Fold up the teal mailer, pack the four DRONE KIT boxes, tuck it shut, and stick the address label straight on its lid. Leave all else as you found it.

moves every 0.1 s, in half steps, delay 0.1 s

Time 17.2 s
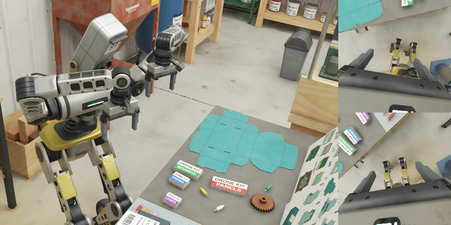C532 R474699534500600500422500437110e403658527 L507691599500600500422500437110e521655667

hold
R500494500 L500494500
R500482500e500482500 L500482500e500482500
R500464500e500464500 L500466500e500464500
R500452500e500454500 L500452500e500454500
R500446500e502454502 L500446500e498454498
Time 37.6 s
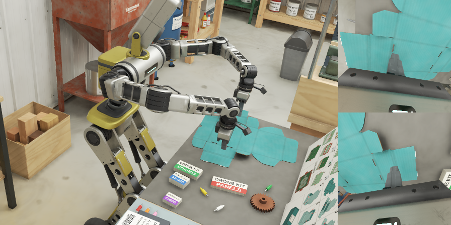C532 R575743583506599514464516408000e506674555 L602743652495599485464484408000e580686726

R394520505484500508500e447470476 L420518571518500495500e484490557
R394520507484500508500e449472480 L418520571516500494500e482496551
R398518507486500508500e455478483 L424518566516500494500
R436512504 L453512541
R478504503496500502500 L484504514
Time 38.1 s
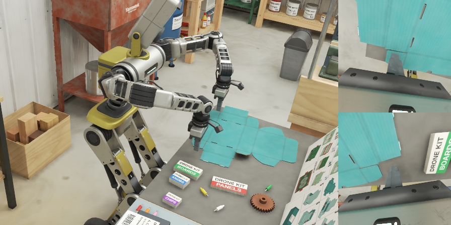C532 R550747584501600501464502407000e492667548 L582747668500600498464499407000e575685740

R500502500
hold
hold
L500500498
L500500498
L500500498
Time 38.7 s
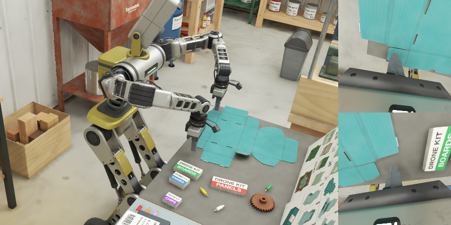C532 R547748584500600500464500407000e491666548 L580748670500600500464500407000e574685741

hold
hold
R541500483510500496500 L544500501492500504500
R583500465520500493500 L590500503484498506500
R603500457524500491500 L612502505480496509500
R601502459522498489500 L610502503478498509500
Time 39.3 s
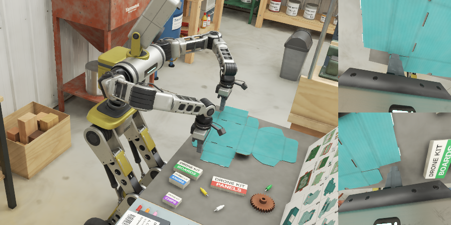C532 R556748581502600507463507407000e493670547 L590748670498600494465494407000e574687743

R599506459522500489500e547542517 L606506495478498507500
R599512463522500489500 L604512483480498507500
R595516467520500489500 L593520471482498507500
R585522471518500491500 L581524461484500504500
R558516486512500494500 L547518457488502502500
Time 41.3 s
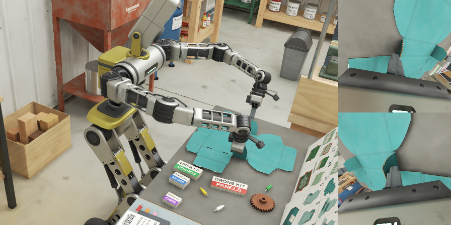C532 R594744583516590541467544417000e514687560 L616744638484590459468456416000e582692718

R519520545 L481520453
R517528541 L483528457
R515532536 L487534464
R513532530e517512521 L489534472
R507522518 L494522484
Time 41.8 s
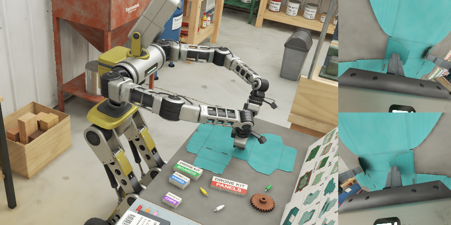C532 R598748594515591540467542416000e519689567 L612748627484591461467458416000e582694709

R502508506
R494486486496498502500 L506482514504500498500
R483458463492498504500 L515454538508500498500
R468444441484500506500 L520442565516500494500e499454534
R454452435476500509500 L512452580524500489500e497448538
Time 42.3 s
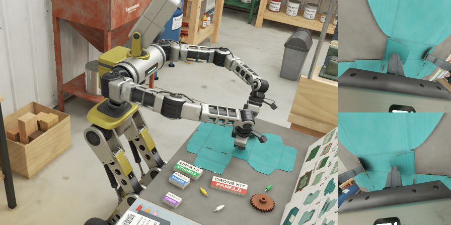C532 R598747593514592537467539414000e519687568 L612747628486592463467461414000e582693710

R432478450474500511500 L487476582526500489500e495462548
R411500475476500511500 L454500579524500491500
R398512493480500509500 L432512574520500493500
R394516503482500507500 L424518572518500493500
R394520507484500506500e441462468 L420520571518500493500
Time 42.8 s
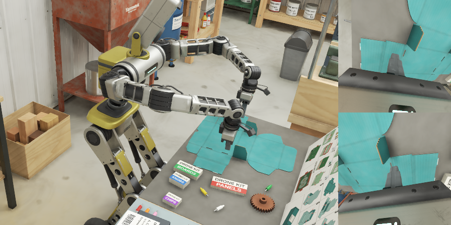C532 R582742582507598518465520409000e507674556 L607742647493598481465480409000e580684724

R392520507484500508500e445464476 L418520571518500493500
R392518507484500508500e449470480 L418518571516500496500
R394518507484500508500e453476481 L420518569516500496500
R428514504e470484489 L445514548512500498500
R470506503e488494496 L479506521
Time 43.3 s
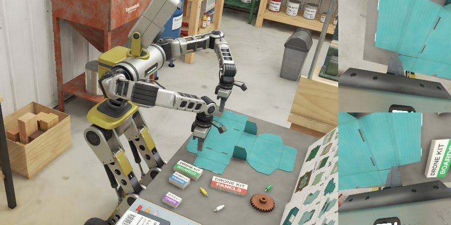C532 R551747583501600502464502407000e492666549 L583747667500600498464498407000e575683739

R498502500500500502500
R502500500 L500500498500500500500
hold
hold
R488516496500502500500 L496516492500504500500
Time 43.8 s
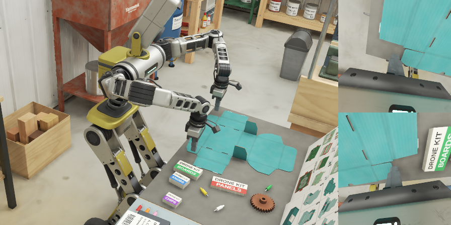C532 R547748584500600500464500407000e490665548 L580748669500600500464500407000e575683741

R478532493500504500500e488522484 L492532486
R482534495e492530484 L494534488500504500500
R494526500500502500500e502526492 L498526494
R502514508e508512500 L498514492
R506506512e512506504 L494508488
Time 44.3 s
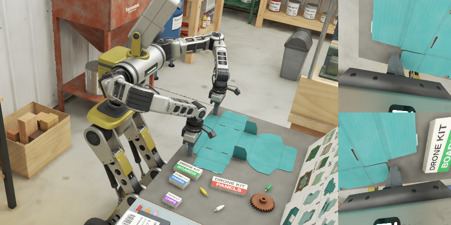C532 R544754583500600500462500408000e489670546 L579754667500600500462500408000e576686738

R506506514 L494508488
R504504510504500500500 L494506492496500502500
R504494508514500494500 L496494492486500506500
R504482506526500489500 L496482492474500513500
R504476510532500485500 L496476490468500515500
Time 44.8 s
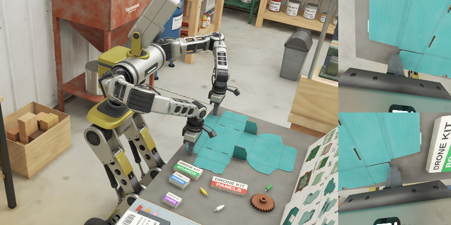C532 R545754584501600503462503408000e489671545 L578754666499600497461497408000e576686738

R506478516536500485500 L492480486464500515500
R509486522537498483500 L489486478462500515500
R511490528535500483500 L487488472464500515500
R515488534530500487500 L485486466468500513500
R515484528522500491500 L489486472478500509500
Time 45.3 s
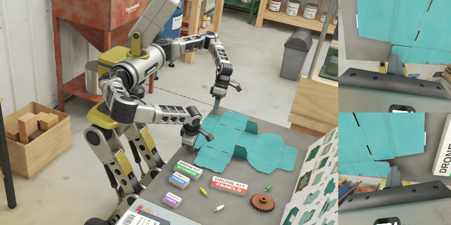C532 R545749586513595530464532413000e476678538 L577749663488595470464468412000e570690750

R515476534 L487478468488500506500e506492490
R515476538504500498500e522482509 L483476463
R519482541500500500500 L483482459502500500500
R519492543498500502500 L481492457504500498500
R519504543496500502500 L483504455
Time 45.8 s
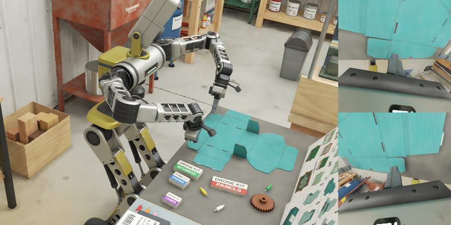C532 R550744597517589542466545418000e480677540 L573744653482590459466455417000e572688746

R519512543496500500500 L483512457502500498500
R517522541 L483522461
R515528538498500500500 L483528465
R513532530 L487530470
R511528522 L489528478
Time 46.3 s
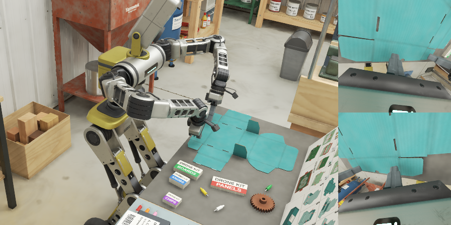C532 R554747607516590539465543416000e491676545 L569747642483591461465458416000e578689735

R506518512 L494518486e505500480
R500502502 L500504498
R494478486500500500500 L506478514502500498500
R487458470496500502500 L513458532504500498500
R483448457490500504500 L519448541510500496500
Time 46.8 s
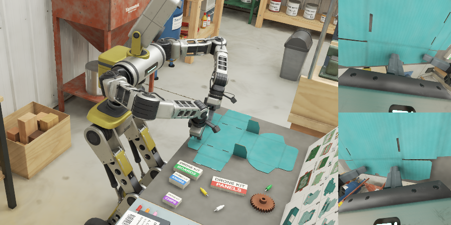C532 R556751611516591539465542416000e494677546 L567751639483591461465458416000e578689732

R480454449484500506500e468462497 L524454549516500494500
R488468440480500509500 L536468549522500491500
R496482440478504513500 L549482540522500491500
R495490464484524514500 L570490498e507484478
R488492496494546512500 L577494452498500502500e517494451
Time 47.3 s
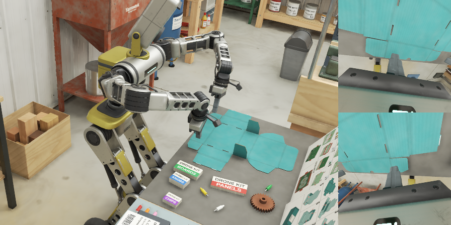C532 R552740596511596525462527412000e487669545 L576740651489596475463473411000e576683737

R482492513498558512500 L549500412486500506500e522508431
R483490517500560512500 L511510390480500509500e520514427
R481492517500560512500 L486516380478500507500e518522419
R480492515500560510500 L478520383480500507500e512526424
R480490515500560510500 L475538395482500507500e508534426
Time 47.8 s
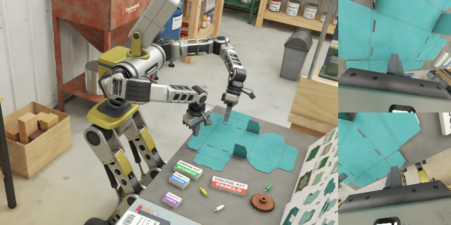C532 R548738598510598517422518440000e487662548 L585741630485592465465462415000e581685720

R481490517500560512500 L473558415484498506500e504542438
R483490517500560512500 L480564449
R481492517500560512500 L491562482
R481490517500560512500e503470522 L498538498
R482492515500560512500e501468524
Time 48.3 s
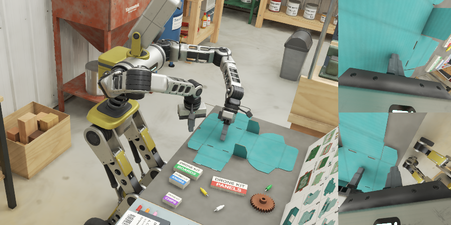C532 R543735601508599513402510485000e487654552 L581752612481588456467452419000e582693707

R484494514502560512500e501470522 L498530502
R484494514502556510500e499474520
R490496508500534506500
hold
hold
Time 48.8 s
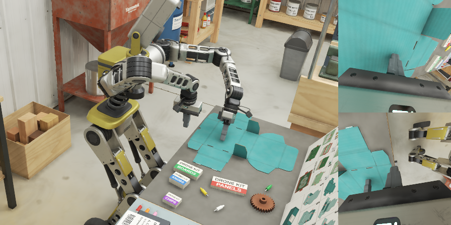C532 R538733606505599509407501538000e487647558 L581753612482587454467451420000e582694707

hold
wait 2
R504500498
R506500496
hold
R504502498
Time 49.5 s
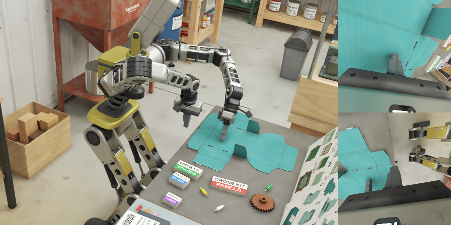C532 R538733605504599509407501538000e487647558 L581753612482587454467451420000e582694707

hold
hold
R504510490498476500500
R507516478496450500500
R509520472496438500500
R509520474496436498500
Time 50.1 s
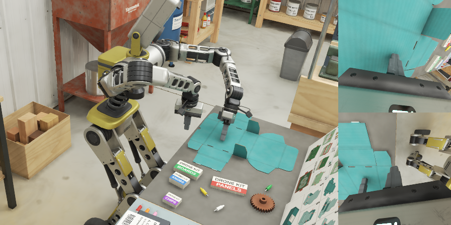C532 R539735603503600508401501515000e488650556 L581753612482587454467451420000e582694707

R509520474496436498500e506522488
R509520474496438498500e506520490
R509520474496438498500e506522490
R509520474496438498500e504522490
R509520474496438500500
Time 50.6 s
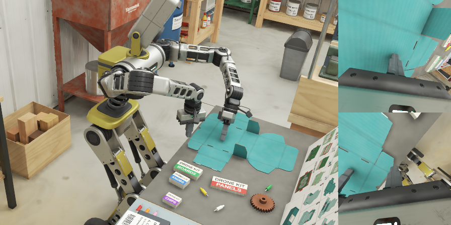C532 R541740596500600505409502458000e489657552 L581753612482587454467451420000e582694707

R511520474496438500500
R511522474494436498500
R511524474496438498500
R513536478496448498500e510520496
R515546482496462498500e516520500
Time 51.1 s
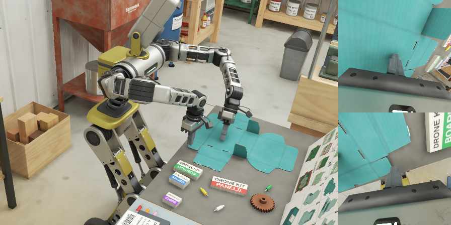C532 R544746590500600501446501416000e490663549 L581753612482587454467451420000e582694707

R512544490498478500500e516520500
R506534496e512516500
R506520506e512506504
R508508514
R508504512
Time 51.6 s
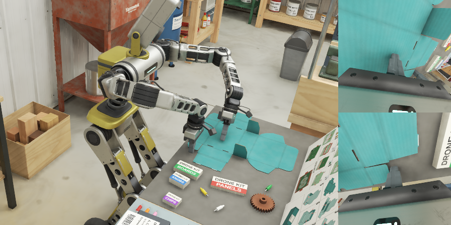C532 R546754589500600500458500409000e494667549 L581753612482587454467451420000e582694707

hold
hold
R506484506
R508464510504500498500
R510462516516500492500
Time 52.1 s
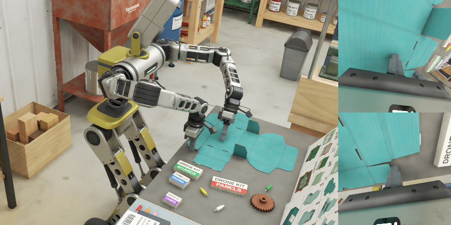C532 R546752590500600499458499409000e495667550 L581753612482587454467451420000e582694707

R511474518528500487500
R513484522535500483500
R517488529535500483500
R523488541537500483500
R527488547534500485500e488524488
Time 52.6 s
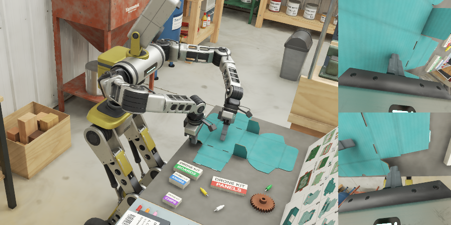C532 R549745595512596524459527413000e486670544 L581753612482587454467451420000e582694707

R525490543524500489500e502510498
R523496543512500494500
R523504543
R523514543
R523522541
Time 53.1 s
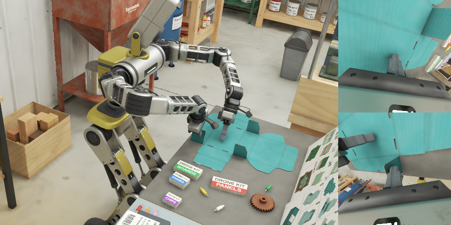C532 R554744608518591538462542418000e489673544 L581753612482587454467451420000e582694707

R521528537
R517532529
R513532522
R508520512
R502504500
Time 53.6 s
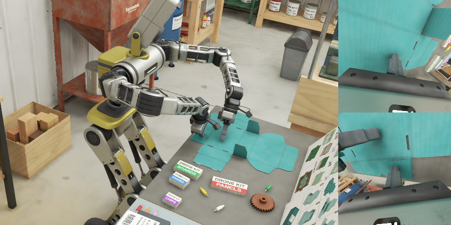C532 R558751616518591538462542418000e498675549 L581753612482587454467451420000e582694707

R493478480498500502500
R485452456492500504500e464468487 L500524502
R482446437484500508500e462458491 L504496512504504500500
R488458428478500511500 L511466526506508500500
R514472432482500509500 L512458556512508496500
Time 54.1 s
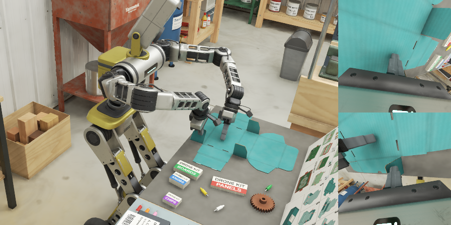C532 R556743608516593533460536416000e493670548 L581752612481587455466451420000e582693708

R544482445490500506500 L507470584518506491500
R569496480500500500500 L505492602522502489500
R583504517510500496500 L505502608524500489500e490468566
R580508550516500492500e559522532 L503506610526500487500
R574512570518500491500 L503506610528500487500
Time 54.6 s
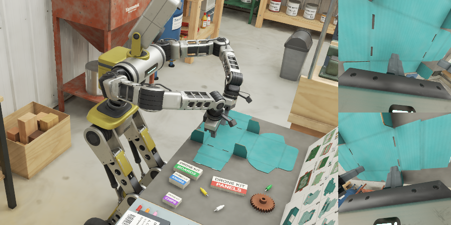C532 R570739601513595529460532414000e499671551 L583746637487595472460469414000e581686721

R569516580518500489500 L503506610528500487500
R565522580516500492500 L505506610526500489500
R552538572514500492500 L503504610526500489500
R538556563510500494500 L503504602524500489500
R519564537506500496500 L502504566516500494500
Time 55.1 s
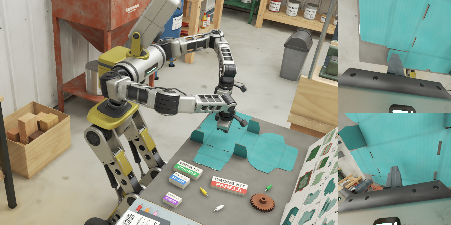C532 R586746621519588542463547420000e514680561 L584747666498600495458494410000e576682737

R506558514e510526510 L501502524508500498500
R500536500
hold
L502504500500500500500
L502502500
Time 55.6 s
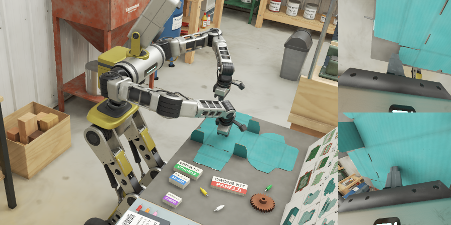C532 R588753624521587545464549421000e517685564 L584747671500600500458500409000e574682741

L502504500
L506518502
L508534504500502500500
L508534504
L504526500
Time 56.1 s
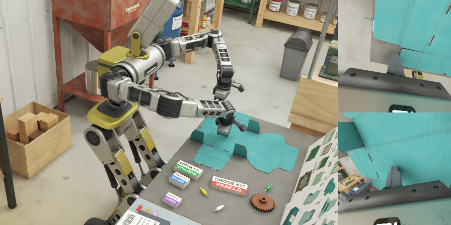C532 R588753624521587545464550421000e517685564 L584751672500600500457500410000e574684742

L498514492
L496506484
L496504486
hold
hold
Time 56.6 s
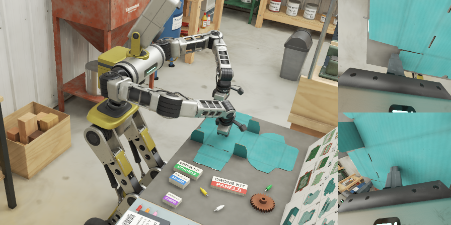C532 R588753624521587545464549421000e517685564 L584754670501600501457501410000e575685740

L498484492
L496464488496500502500e498480496
L493462482484500508500
L491476478472500515500
L489486474467500519500
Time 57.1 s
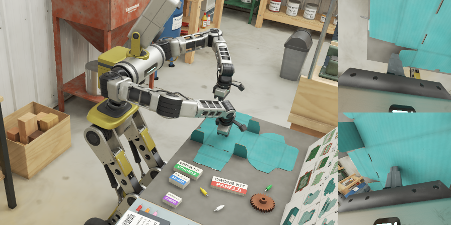C532 R588753624521587545464549421000e517685564 L583748669497600494457494410000e574682741

R498526500 L487488468465500519500
L481488457463502517500
L478488451467502517500
L479490453476500513500
L481496455
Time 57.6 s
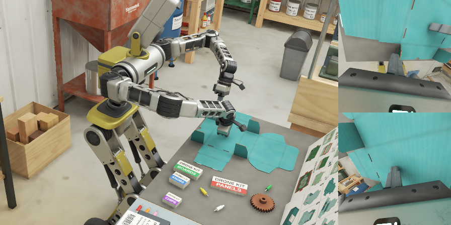C532 R588753624522587545464550421000e517685564 L579744659483592465460461417000e571687748

L481506455496500502500
L481512457
L481522459e517496465
L483530461
L487532468
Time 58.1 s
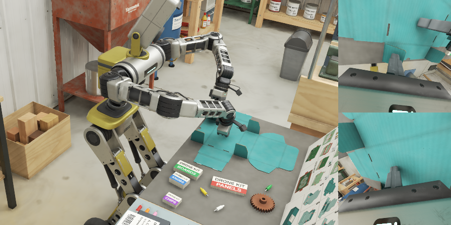C532 R588753624522587544464549421000e517685564 L573747648482591462461458418000e575687741

L491530478
L496520488
L502506496
L508482512500500500500
L517462527502500498500
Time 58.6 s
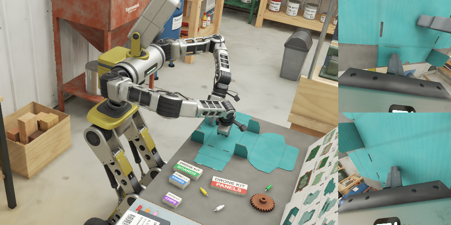C532 R588753624521587545464549421000e517685564 L571751644482591462461458418000e577688735

L523452541510500496500
L529456547516500494500
L541468547522500491500
L549484542524496489500
L527492527520476497500e500480494
